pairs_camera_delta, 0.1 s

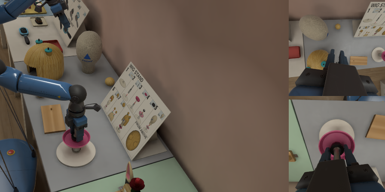R -294 168 1305, -14 78 60, -61 -55 57, 45. L -396 -366 1532, 30 70 65, 21 62 -76, 18. Base. Camera 1826, 15 -79 -60

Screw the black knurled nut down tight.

R: position x=-1 y=-1 z=+0 rotation rx=-3.8 ry=+19.6 rz=+15.0 grip=+11 | L: position x=-1 y=+0 z=+0
